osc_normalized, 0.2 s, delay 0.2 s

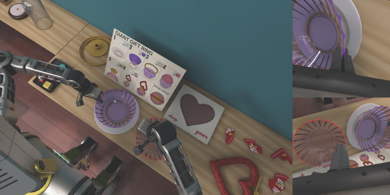R 357 -191 1032, -1 26 -97, -2 97 26, 0. L 384 111 875, 5 -37 -93, -19 91 -37, 4. Base. Camera 242 -219 1741, 33 15 -93, 56 -83 6

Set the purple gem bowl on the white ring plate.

[0.000, 0.000, 0.000, 0.000, 0.000, 0.000, 1.00, 0.000, 0.000, 0.000, 0.000, 0.006, 0.000, 0.26, 0.000, 0.000, 0.000]
